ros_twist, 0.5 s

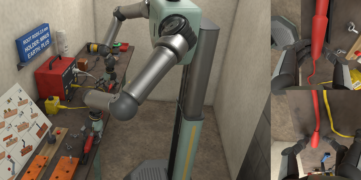R 354 -373 19, 3 -26 -96, 100 0 3, 37, tips 0 -28 144, 23 102 129, 0 27 146, -23 102 129. L 452 156 23, 20 -8 -98, 97 -13 21, 26, tips 0 24 145, 23 -20 146, 0 -20 146, -23 -18 146. Base. Camera 329 1098 900, -9 -85 -53, -100 9 3

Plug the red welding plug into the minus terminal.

right_twist: {linear: {x: 0.000, y: 0.000, z: 0.000}, angular: {x: 0.00, y: 0.00, z: 0.00}}
right_gripper: {position: 0.014}
right_thumb: {thumb_x: 0.000, thumb_y: 0.024, thumb_z: -0.001}
right_index: {index_x: 0.000, index_y: 0.000, index_z: 0.000}
right_middle: {middle_x: 0.000, middle_y: -0.027, middle_z: 0.000}
right_ring: {ring_x: 0.000, ring_y: 0.000, ring_z: 0.000}
left_twist: {linear: {x: 0.000, y: 0.001, z: 0.000}, angular: {x: 0.00, y: 0.00, z: 0.00}}
left_gripper: {position: 0.011}
left_thumb: {thumb_x: 0.000, thumb_y: 0.000, thumb_z: 0.000}
left_index: {index_x: 0.000, index_y: 0.000, index_z: 0.000}
left_middle: {middle_x: 0.000, middle_y: 0.000, middle_z: 0.000}
left_ring: {ring_x: 0.000, ring_y: 0.000, ring_z: 0.000}
cmd_vel: {linear: {x: 0.000, y: 0.000}, angular: {z: 0.000}}
